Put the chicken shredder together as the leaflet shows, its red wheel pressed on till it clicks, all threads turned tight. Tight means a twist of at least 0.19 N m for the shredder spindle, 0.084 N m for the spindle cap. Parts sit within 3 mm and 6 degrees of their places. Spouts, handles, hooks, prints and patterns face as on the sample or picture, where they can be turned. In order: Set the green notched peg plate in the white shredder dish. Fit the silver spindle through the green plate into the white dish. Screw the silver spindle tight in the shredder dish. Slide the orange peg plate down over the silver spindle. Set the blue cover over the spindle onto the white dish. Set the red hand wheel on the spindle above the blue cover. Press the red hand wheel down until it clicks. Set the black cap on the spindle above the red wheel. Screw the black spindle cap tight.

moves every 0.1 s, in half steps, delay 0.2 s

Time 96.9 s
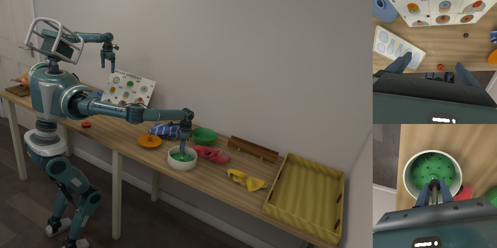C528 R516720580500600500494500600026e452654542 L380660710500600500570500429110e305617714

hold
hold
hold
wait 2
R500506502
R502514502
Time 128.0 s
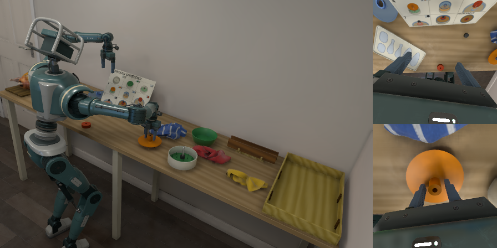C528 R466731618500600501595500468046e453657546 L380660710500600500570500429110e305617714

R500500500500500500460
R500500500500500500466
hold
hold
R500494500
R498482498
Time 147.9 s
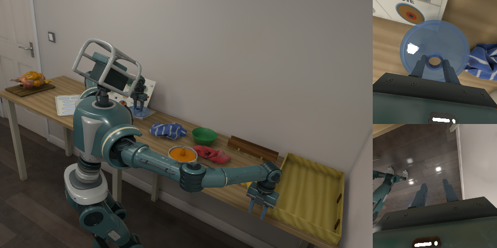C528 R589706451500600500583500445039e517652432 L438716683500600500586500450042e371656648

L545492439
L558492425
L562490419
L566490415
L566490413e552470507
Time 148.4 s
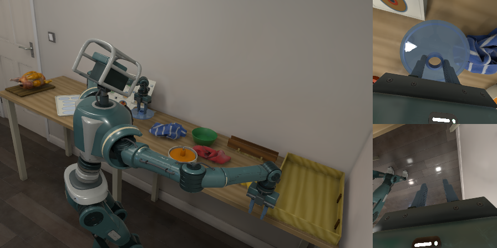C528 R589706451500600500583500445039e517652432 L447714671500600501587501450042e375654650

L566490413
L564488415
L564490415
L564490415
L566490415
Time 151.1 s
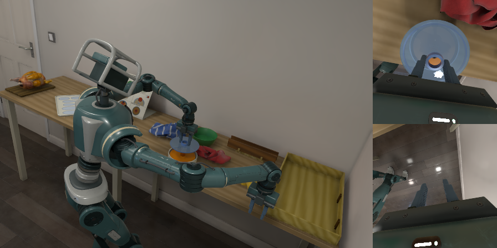C528 R590706451500600500583500445039e517652432 L518710578501600500586500450042e457641620

L498526500
L498530500
L498528500
L500518500
L500508498e502498496
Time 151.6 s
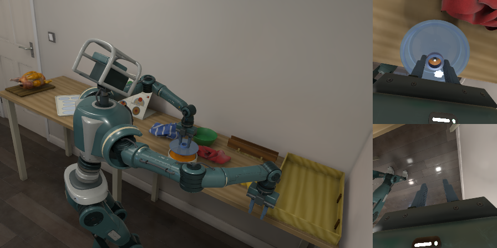C528 R590706451500600500583500445039e517652432 L518715578500600500586500450042e457643620

hold
hold
hold
hold
L500502500
L500506500
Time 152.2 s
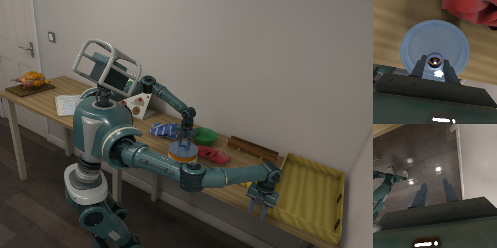C528 R589706451500600500583500445039e517652432 L518717578501600500586500450042e457644620

L500508500
L500510500
L500510500
L500510500
L500510498
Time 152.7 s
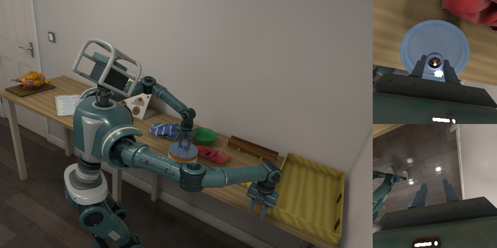C528 R590706451500600500583500445039e517652432 L518719578501600500586500450042e458645620

L500512498
L500510500
L500510500
L500510500
L500510500
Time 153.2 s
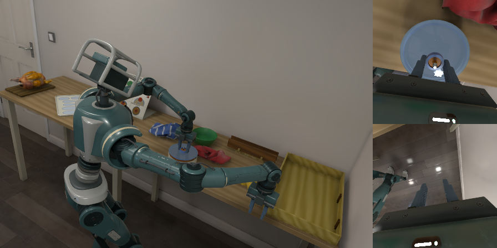C528 R590706451500600500583500445039e517652432 L518722578501600500586500450042e458646620

L500510500
L500510500
L500510500
L500508500
L500506500
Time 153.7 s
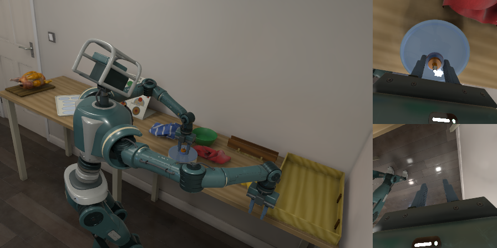C528 R590706451500600500583500445039e517652432 L518725578501600500586500450042e458648620

hold
hold
L500504500500500498512
hold
hold
hold
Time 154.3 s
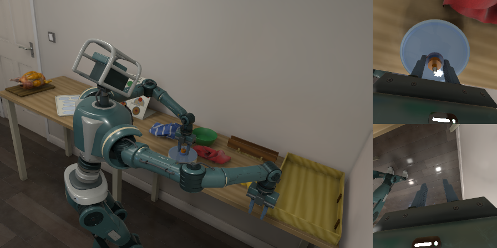C528 R589706451500600500583500445039e517652432 L518726578500600500586500450044e459649620

L500492502
L500480502500498500500
L500456500500496500500
L500430498500494500500
L484420508500494500522
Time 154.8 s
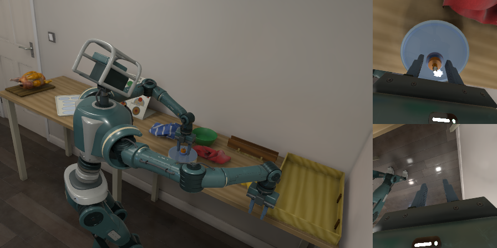C528 R590706451500600500583500445039e517652432 L518724578501600500587499450054e458648620

L455430523500492500500
L429454536500490500500e441458551
L409482546500490502500e429468558
L399502550500492502500
L399508550500492502500
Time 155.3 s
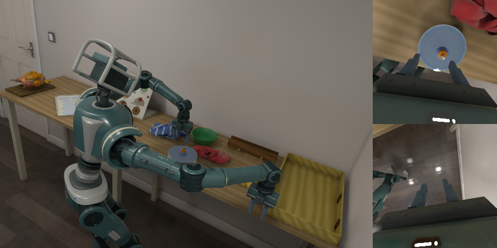C528 R590706451500600500583500445039e517652432 L510708582501600500590499456076e450637627

L397508552500492500500
L397508550500492500500
L399508550500492502500
L399508550500492502500e391510540
L399506552500492502500e383516533
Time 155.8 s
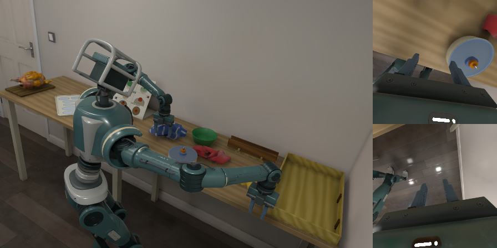C528 R589706451500600500583501445039e517652432 L483708596502600500593499463076e426636643

L397506552500492502500e373528527
L397508552500492502500e368540517
L399508552500492502500e364552505
L401506552500492502500
L401506552502492500500
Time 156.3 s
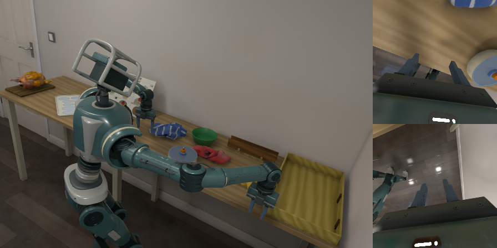C528 R589706451500600500583501445039e517652432 L456710609501600500595499470076e394642651

L399508552502492500500
L399508552502492502500
L399508552500492502500e380602417
L399508554500492502500e396590406
L399508552500492502500e406556400
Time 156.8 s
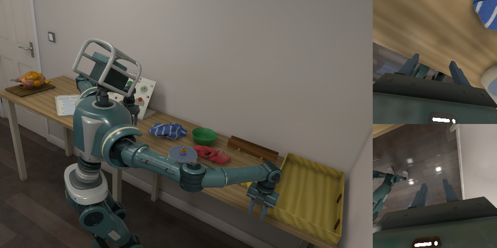C528 R589706451500600500583501445039e517652432 L430712623501600500597499477076e356664642

L397506552502492504500e418518402
L393506550502492504500e422488398
L391506548500492502500e430466398
L393506546500490502500e440448405
L393506544502490502500e460456415
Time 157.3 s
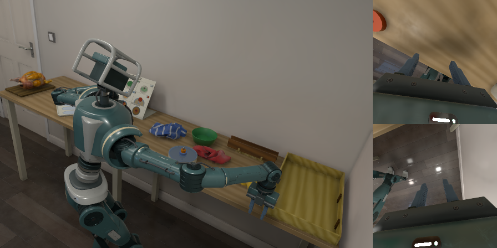C528 R589706451500600500583501445039e517652432 L403714635501600500599499484076e332677615

L395508542502492502500
L393512542502492502500
L395520540500492502500
L401528538500492500500e491508458
L423542528500492500500e497516474
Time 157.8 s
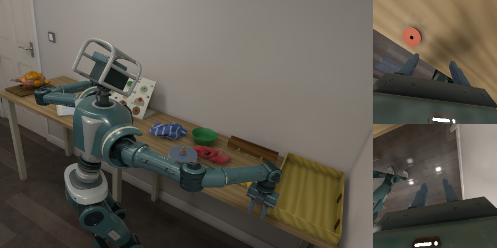C528 R590706451500600500583500445039e517652432 L374716647500600500600500492076e321668593

L460560515500492500500e500518488
L488560506e500508496
L498544502502496502500e500498500
L500524500e500494502
hold
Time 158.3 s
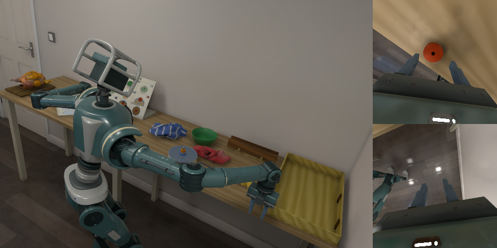C528 R589706451500600500583500445039e517652432 L358728653501600499600499499076e320671587

hold
hold
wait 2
L496510500e500494502
L494522502e498486502
L494534502e500482508
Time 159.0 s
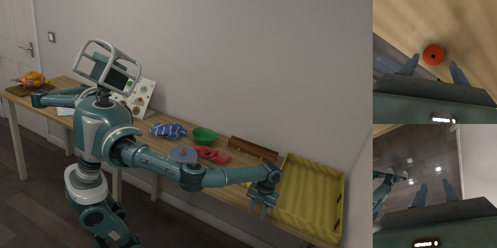C528 R589706451500600500583500445039e517652432 L358731653500600500600500500076e320670587

L498540502e500476512
L500534500e500476512
L500522500e502484512
L500510500e500490504
Le500500500
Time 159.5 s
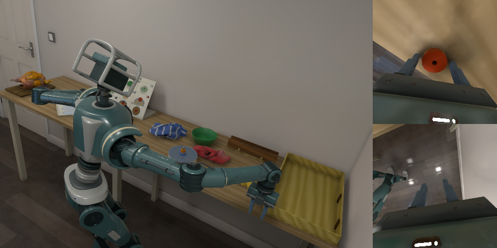C528 R589706451500600500583500445039e517652432 L357739653499600500600501500076e320665590

hold
hold
hold
L500500500500500500460
L500500500500500500460
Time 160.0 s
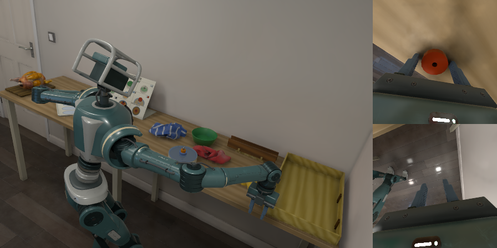C528 R589706451500600500583500445039e517652432 L357740653500600500600500500076e320665590

L500500500500500500460
L500500500500500500460
L500500500500500500490
L500500500500500500490
L500494500500500500490e500484504
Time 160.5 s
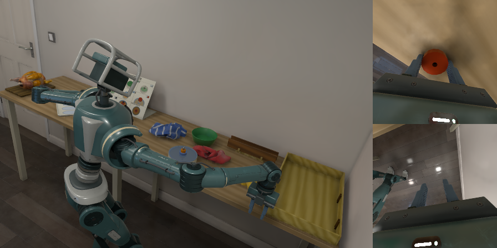C528 R589706451500600500583500445039e517652432 L357740653500600500600500500058e320665590

L500482500e500468506
Re500498500 L502458498e500462498
L504432496e498464488
L516416490e498474486
L534408485
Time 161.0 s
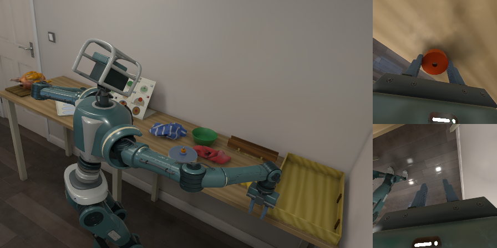C528 R589706451500600500583500445039e517652432 L357734653500600501600500500058e320659591

L553414475
L567424467
L577434464e506488520
L581438462e507492530
L583440462e511492542
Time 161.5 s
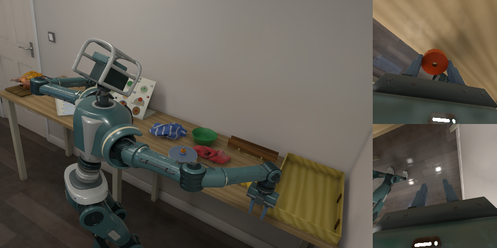C528 R590706451500600500583500445039e517652432 L370712647500600501600500500058e320652589

L583442460e517492554
L585446460
L585450460
L589456460
L593462458500500500500
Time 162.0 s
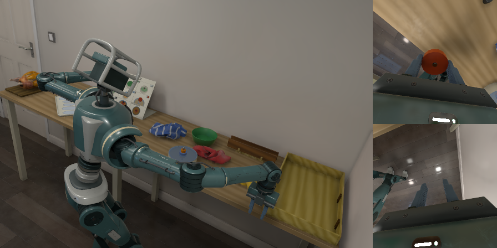C528 R589706451500600500583500445039e517652432 L392696636500600501600500500058e324650601

L595468458
L597474456
L599482456
L599490456
L601494456e672568600
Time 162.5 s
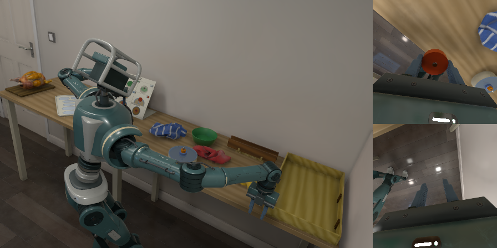C528 R589706451500600500583500445039e517652432 L417687625500600501600500499058e342650629

L603498454500500498500e676554572
L603500452e663526544
Re500504500 L601500452e642496521
Re500500500 L601502452e624476507
L601506452e608462496
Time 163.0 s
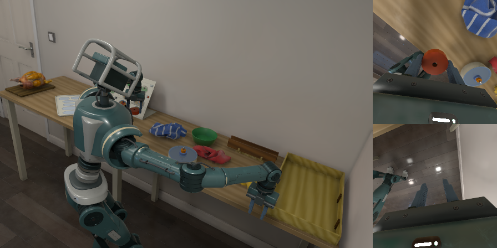C528 R590706451500600500583500445039e517652432 L444686613499600500600501500058e384663652

L599512452e598456488
L601516452e590452482
L599520454e589462474
L599522456e591482468
L599528456e591502464
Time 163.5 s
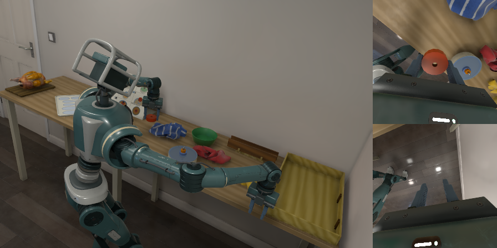C528 R589706451500600500583500445039e517652432 L470689600499600501600501500058e414653650

L599532456e589510458
L597536456498500498500e583514454
L595538456e577516450
L595540456e573518446
L595540456e571518440
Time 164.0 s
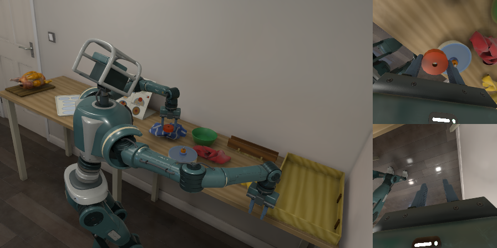C528 R590706451500600500583500445039e517652432 L496697589499600501600501500058e439652640

L585540462e555514445
L565544471e539518457
L540540485e523522474
L518532494
L504522498
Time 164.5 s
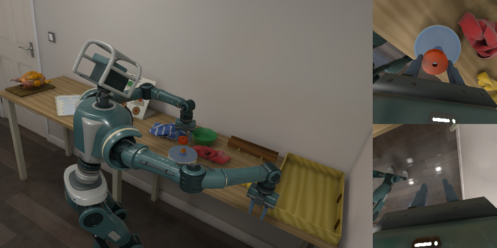C528 R590706451500600500583500445039e517653432 L516708579500600501600500500058e456656625

L500512500
hold
hold
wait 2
L500502500
L500506498
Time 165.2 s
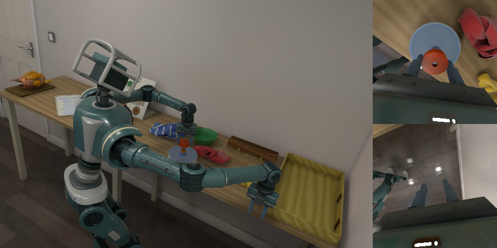C528 R589706451500600500583500445039e517652432 L518712578500600501600500500058e457659623

L500508498
L500510498
L500510500
L500510500
L500510500
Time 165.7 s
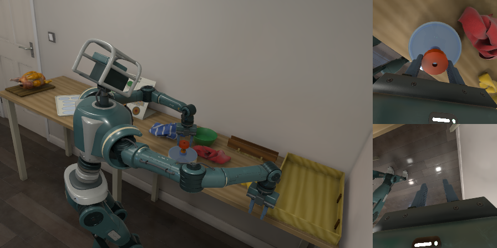C528 R589706451500600500583500445039e517652432 L518713578500600501600500500058e457660623

L500512500
L502510500
L502510500
L500510500
L500510500
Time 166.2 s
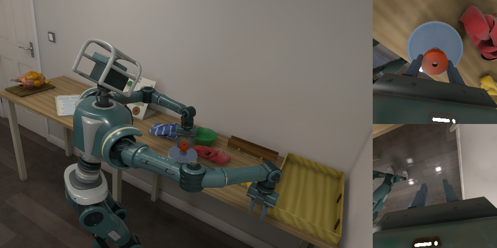C528 R589706451500600500583500445039e517652432 L518716578500600501600500500058e457661623

L500510500
L500510500
L500512500
L500512500
L500510500
